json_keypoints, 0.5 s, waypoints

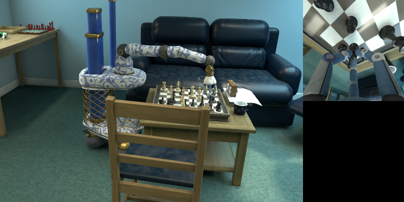R 718 -225 134, 11 -9 -99, 91 42 7, 9, tips 0 -12 146, 12 7 146, -11 6 146. Base. Camera 471 -2176 839, -8 93 -36, 99 10 3
{"arm": {"points": [704.2, -215.0, 252.8, 704.7, -231.4, 133.0, 731.3, -219.2, 135.0], "thumb": [0.0, -11.6, 146.1], "index": [12.1, 6.8, 145.9], "middle": [-10.8, 6.3, 145.9]}, "base": [0.0, 0.0, 0.000]}

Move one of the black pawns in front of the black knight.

{"arm": {"points": [705.3, -214.2, 236.8, 711.4, -229.0, 117.4, 729.5, -220.6, 119.0], "thumb": [0.0, -5.4, 142.4], "index": [3.1, 1.6, 141.2], "middle": [-1.9, 1.3, 140.8]}, "base": [0.2, 0.1, 0.000]}
